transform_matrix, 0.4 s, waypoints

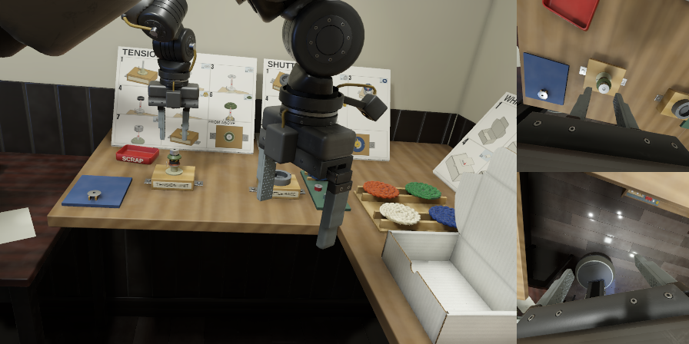R 566 -238 217, 0 0 -100, 0 -100 0, 110. L 637 286 129, 0 0 -100, 90 -43 0, 40. Camera 268 -554 462, 55 73 -41, 82 -56 10
right matrix: 1.000 0.000 0.000 0.566 0.000 -1.000 0.000 -0.238 0.000 0.000 -1.000 0.217; gripper: 0.110
left matrix: 0.434 0.901 0.002 0.637 0.901 -0.434 0.003 0.286 0.004 0.000 -1.000 0.129; gripper: 0.040

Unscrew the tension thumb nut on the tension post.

right matrix: 1.000 0.000 0.000 0.565 0.000 -1.000 0.000 -0.238 0.000 0.000 -1.000 0.217
left matrix: 0.578 0.816 0.001 0.639 0.816 -0.578 0.003 0.285 0.003 -0.001 -1.000 0.093
